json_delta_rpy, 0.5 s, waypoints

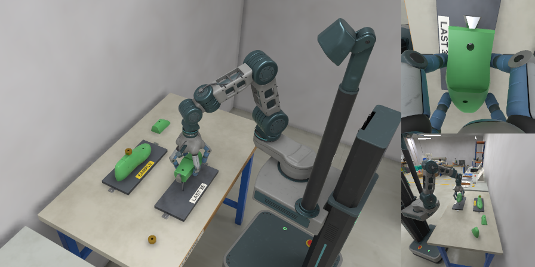R 398 274 117, 0 -1 -100, 85 -52 1, 91, tips 0 -52 157, 51 0 157, 0 58 157, -57 0 158. Base. Camera -226 1066 1149, 45 -61 -66, -80 -61 2

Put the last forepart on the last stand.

{"arm": {"position": {"x": -0.1, "y": 0.3, "z": -21.9}, "rotation": {"roll": 0.1, "pitch": 0.0, "yaw": 0.0}, "grip": 0.47, "thumb": {"thumb_x": 0.0, "thumb_y": 20.6, "thumb_z": -4.5}, "index": {"index_x": -31.0, "index_y": 1.0, "index_z": -9.0}, "middle": {"middle_x": 2.0, "middle_y": -32.0, "middle_z": -8.0}, "ring": {"ring_x": 31.9, "ring_y": 1.0, "ring_z": -7.9}}}
